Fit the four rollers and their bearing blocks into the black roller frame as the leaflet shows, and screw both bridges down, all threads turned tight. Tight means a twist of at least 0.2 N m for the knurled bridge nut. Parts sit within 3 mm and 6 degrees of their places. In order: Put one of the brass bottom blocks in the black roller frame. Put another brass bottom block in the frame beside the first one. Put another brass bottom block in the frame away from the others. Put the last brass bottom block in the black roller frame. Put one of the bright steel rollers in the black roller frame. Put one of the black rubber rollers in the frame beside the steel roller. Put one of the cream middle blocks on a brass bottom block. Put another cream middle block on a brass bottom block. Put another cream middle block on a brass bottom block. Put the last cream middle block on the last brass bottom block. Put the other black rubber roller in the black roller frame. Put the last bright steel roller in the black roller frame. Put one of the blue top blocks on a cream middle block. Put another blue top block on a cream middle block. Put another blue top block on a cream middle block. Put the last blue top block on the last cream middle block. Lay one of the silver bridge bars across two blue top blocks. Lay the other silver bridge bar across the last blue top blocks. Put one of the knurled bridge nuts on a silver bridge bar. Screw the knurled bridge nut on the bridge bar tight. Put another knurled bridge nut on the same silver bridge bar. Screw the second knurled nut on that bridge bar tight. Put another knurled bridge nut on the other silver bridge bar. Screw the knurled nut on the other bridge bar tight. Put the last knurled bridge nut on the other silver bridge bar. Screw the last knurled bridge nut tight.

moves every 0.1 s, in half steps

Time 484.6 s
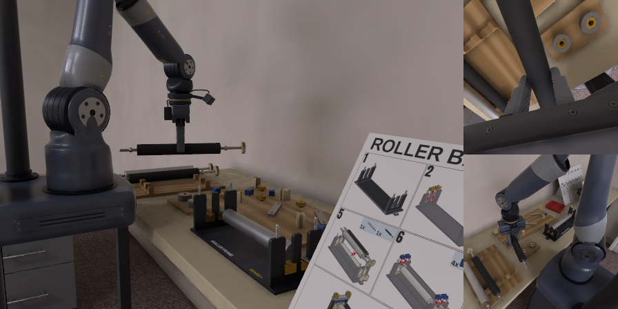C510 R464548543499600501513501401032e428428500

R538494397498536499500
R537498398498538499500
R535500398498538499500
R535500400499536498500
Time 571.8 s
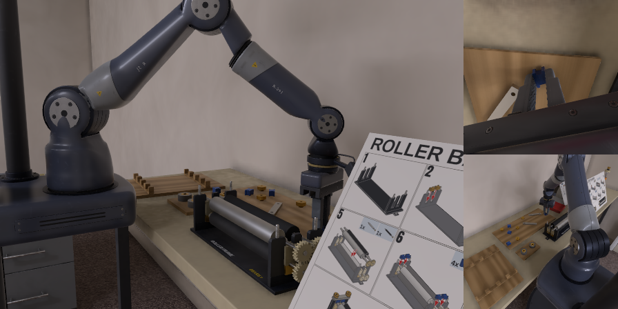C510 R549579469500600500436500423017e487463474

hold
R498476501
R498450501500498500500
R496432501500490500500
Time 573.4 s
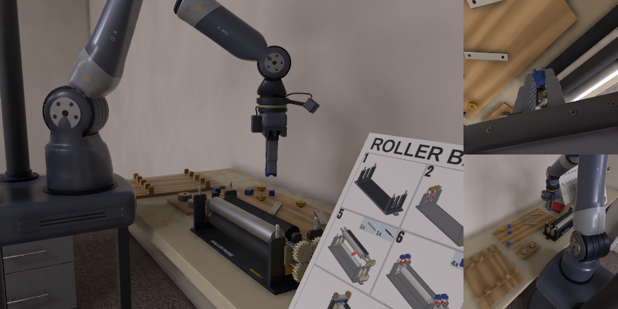C510 R520549477500600499507499400016e457436479

R441500515502466501500
R438500517502466501500
R436500518500466500500
R434504518500466500500
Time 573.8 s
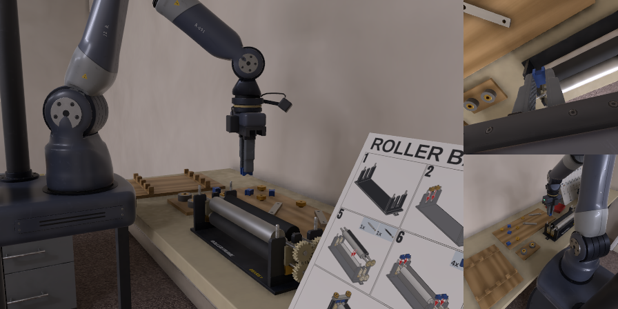C510 R506549481501600500533500406016e448432481

R434510518500468500500
R441522515500474500500
R454530513500484500500
R473532506499492502500
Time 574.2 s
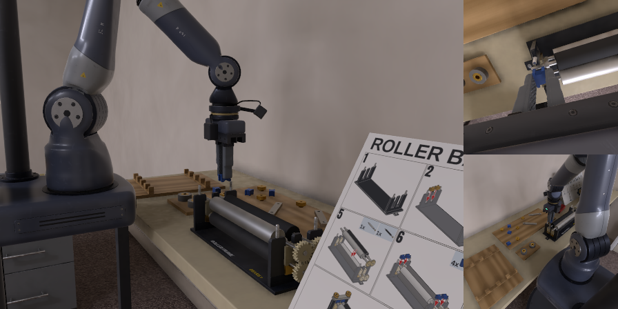C510 R495555484501600500548499412016e442430482

R489528503
R498516499
hold
hold
hold
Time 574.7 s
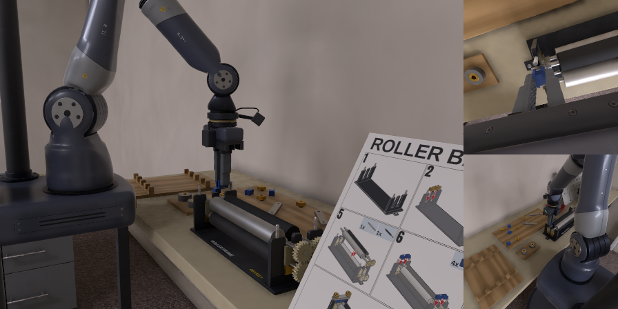C510 R494558484500600499549500413016e445431482

hold
hold
R500500500
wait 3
R501502498
R499506498502500499500
R499508498
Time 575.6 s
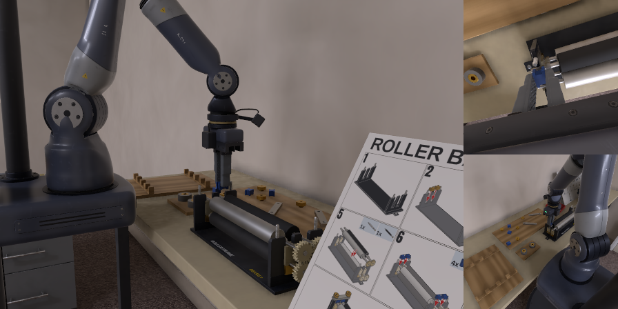C510 R494558483500600500549500413016e446431482

R498508499
R500510500
R500510500
R498510499
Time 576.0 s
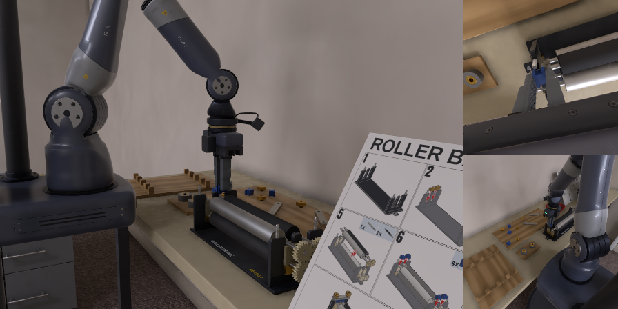C510 R494561484500600501549500413016e448432482

R498508499
R500508500
R500510500
R500510500
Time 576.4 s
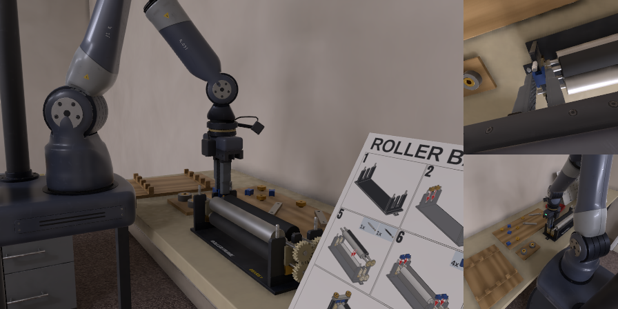C510 R494563484501600500549500413016e450433482

R498510499
R498506499
R500500500
hold
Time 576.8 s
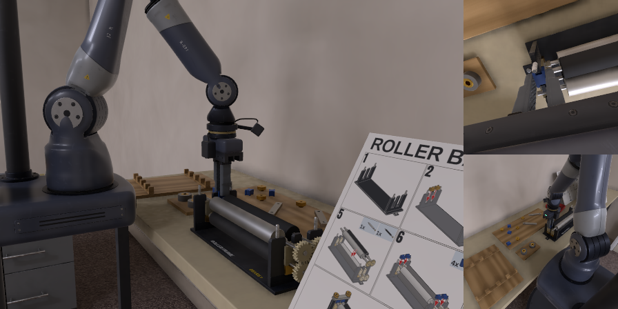C510 R494564484500600500549500413016e451433482

hold
hold
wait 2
R500500500500500500510
R501498498500500500508
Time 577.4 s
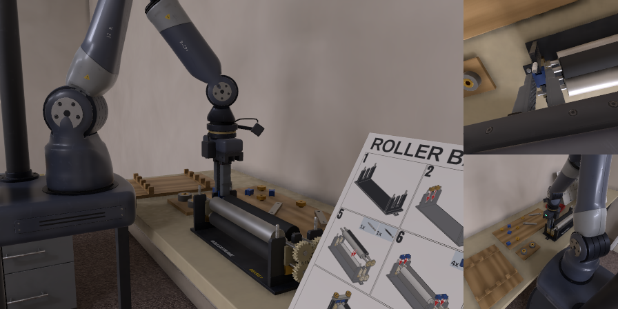C510 R494564484500600500549500413016e451433482

hold
R498498499
hold
hold
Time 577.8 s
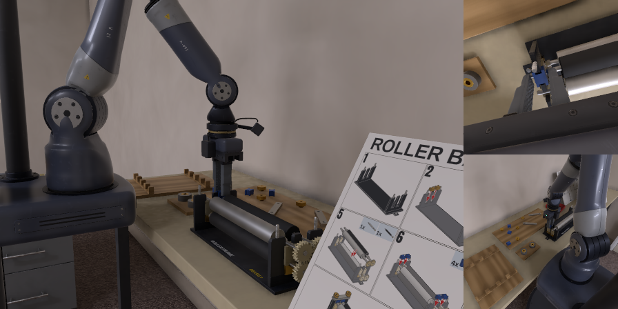C510 R494563484500600500549500413024e450433482

hold
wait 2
R500476500
R502452507500498500507
R510446535500496500500
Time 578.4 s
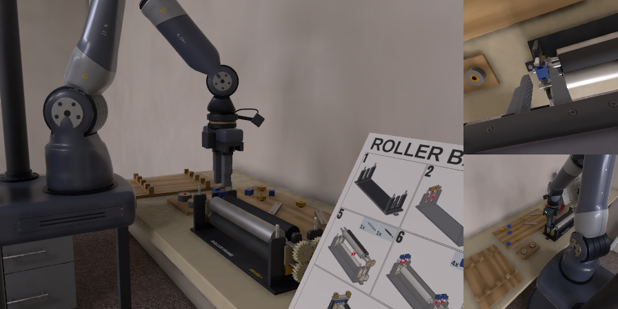C510 R495557485501600500549500413031e446431482

R519454567500492500500
R525470589499486502500
R529486597499480502500
R530496601502476501500
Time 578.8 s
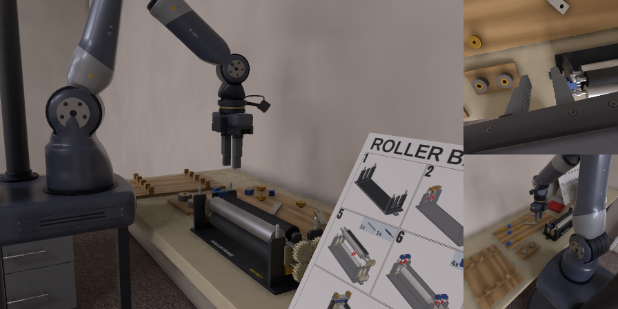C510 R500551504500600500560500420031e444431489

R529500603502476501500
R529502603502476501500
R529506603500474500500
R528512601501474498500
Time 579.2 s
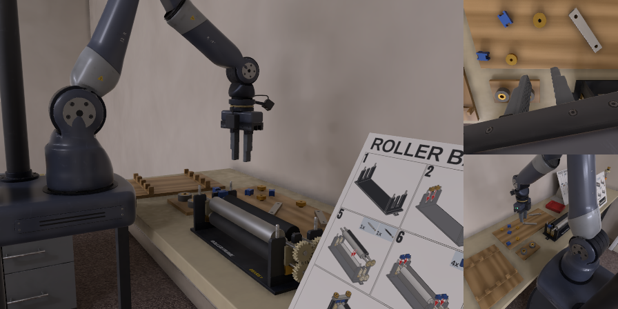C510 R506552527500600499574500432031e451435499

R527520596502476499500
R527534590502478501500
R523546576502480501500
R515554553502484501500
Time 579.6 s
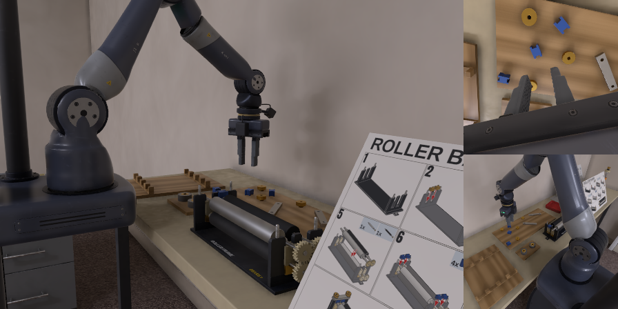C510 R512560546499600500584500445031e460443511

R508556530502488499500
R503546509501492498500
R500532500
R499518498
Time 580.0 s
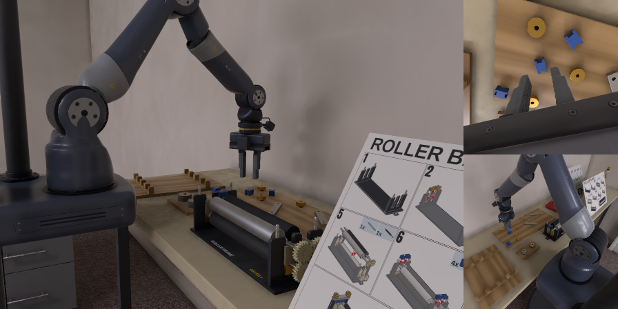C510 R512569548500600500586500449031e465449516

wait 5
R499498498
hold
R499498498
hold
hold
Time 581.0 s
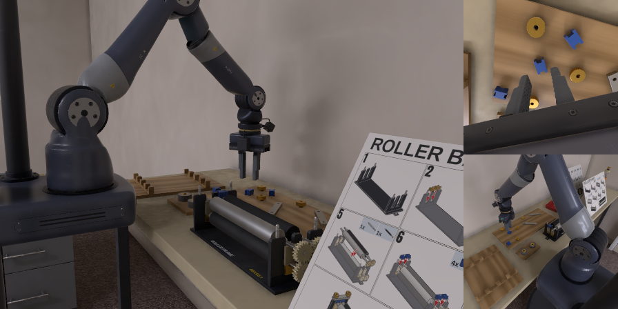C510 R512569548500600500586500449031e465449516

R500512500
R500526500
R500534500502502501500
R501532498
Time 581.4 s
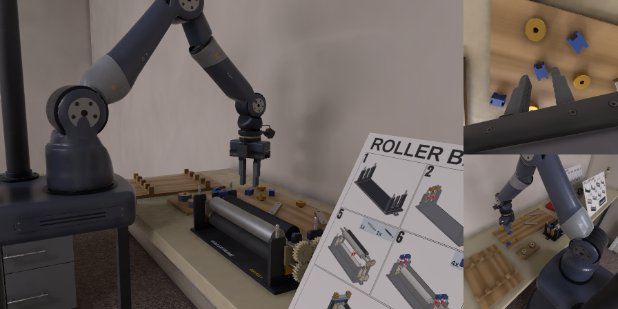C510 R512575548500600500586501449031e468452517

R499526498
R499518498
R498510499
hold
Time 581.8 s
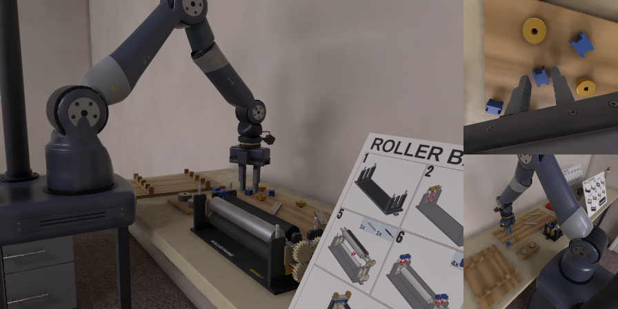C510 R512579548500600500586501448031e470454518

hold
R501498498500500500477
hold
R499498498
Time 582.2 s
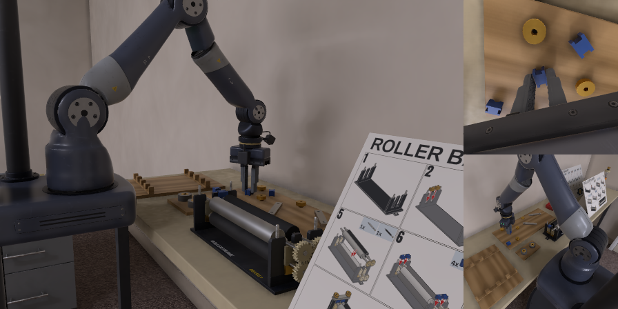C510 R513579548500600500586501449017e470455519

hold
hold
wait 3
R501474498
R499448498
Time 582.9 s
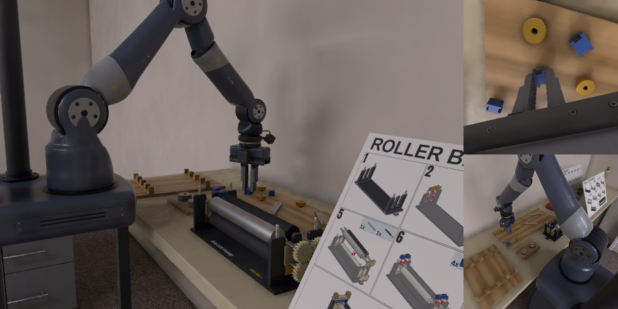C510 R513577548500600500586501449017e469453518

R497424491500504500500
R493408481500510500500
R484406462500514500500
R476418442500518500500
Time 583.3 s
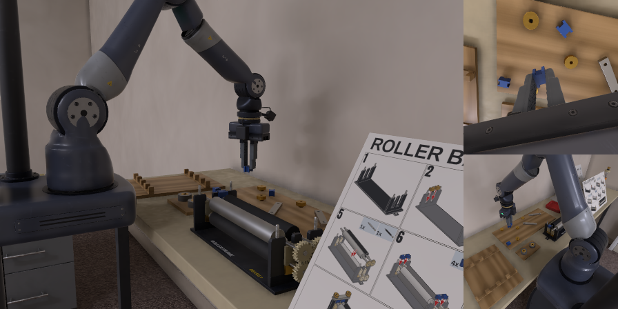C510 R511559544500600501582500443016e459443510

R470438422499520502500
R465458408499520502500
R463478401498520499500
R461492400498520499500
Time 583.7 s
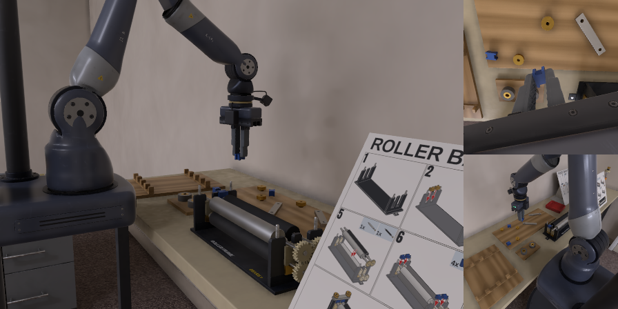C510 R504549525500600501573500431016e448434498

R460498398499522502500
R461500396499522502500
R460500398498520499500
R459500400498518499500
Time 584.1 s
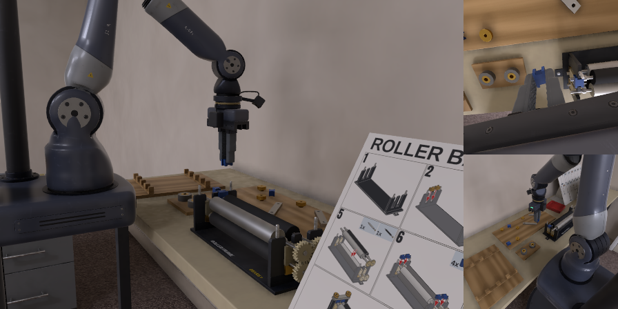C510 R496549503500600501560501420016e440429488

R461504400498518499500
R464510405498516501500
R471522422498512501500
R480532444498508499500
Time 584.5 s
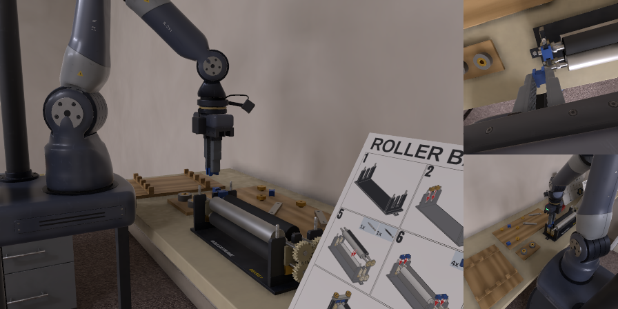C510 R489550485500600501551501414016e435428482

R490534470
R497530489
R499518498
hold
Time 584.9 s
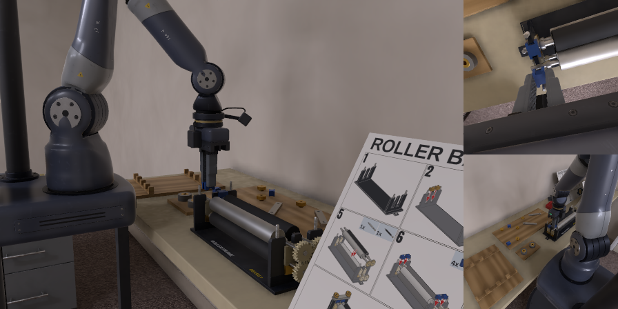C510 R487557479500600500549500413016e440429481

R500500500
hold
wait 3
R501500502
hold
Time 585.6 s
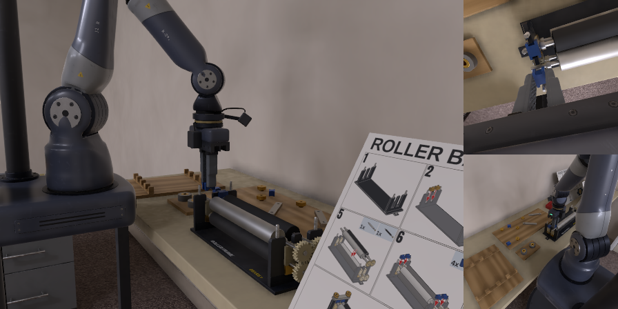C510 R487558479500600500549500413016e440429481

hold
hold
R500502500
R500506500
R502508501501502502500
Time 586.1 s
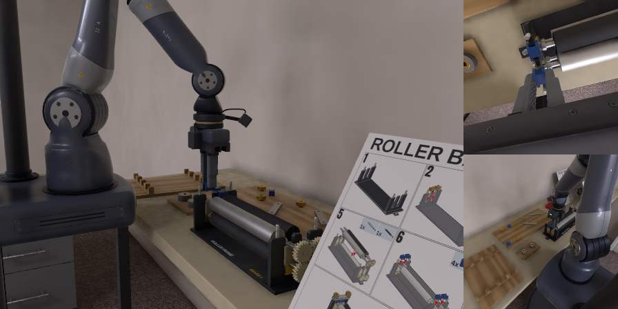C510 R487558480500600500549500413016e441429481

R502508501
R501510498500500500500
R498510499
R498508499
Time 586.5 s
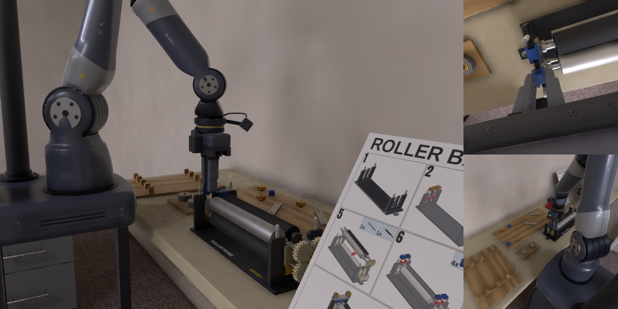C510 R487560480500600500549500413016e443430480

R500508500
R500508500
R500510500
R500510500
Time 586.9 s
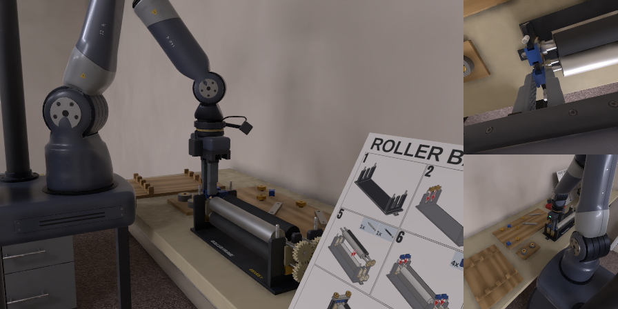C510 R487562480500600500549500413016e446431480

R500508500
R500506500
hold
hold
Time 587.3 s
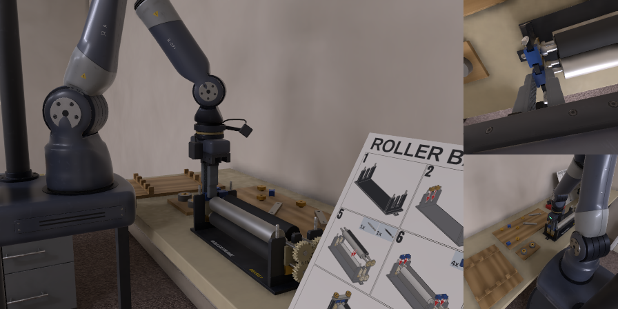C510 R487564480500600500549500413017e447431480

R500500500500500500510
R500500500500500500508
hold
hold
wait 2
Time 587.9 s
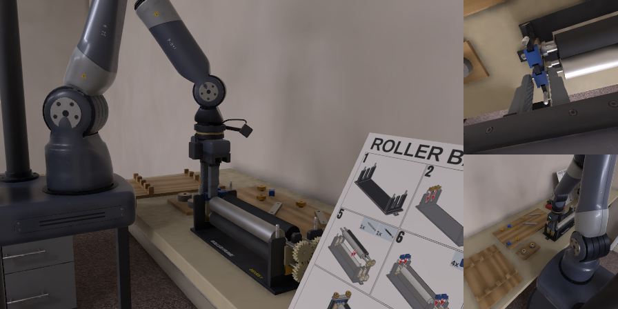C510 R487564480500600500549500413024e447431480

R500474500
R505450506500498500507
R520444531500494500500
R538454560500486500500
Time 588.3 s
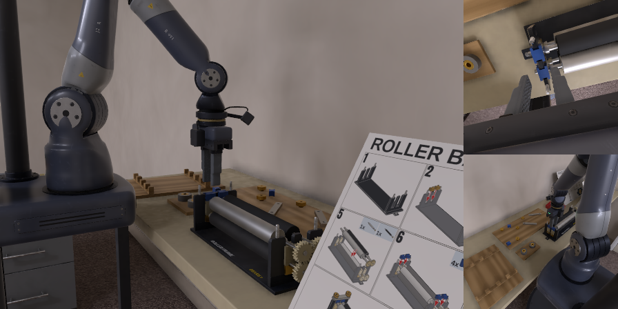C510 R489555483500600500551500414031e440429482

R553470581500476500500
R557486588502468501500
R558496591502464501500
R555500586500464500500
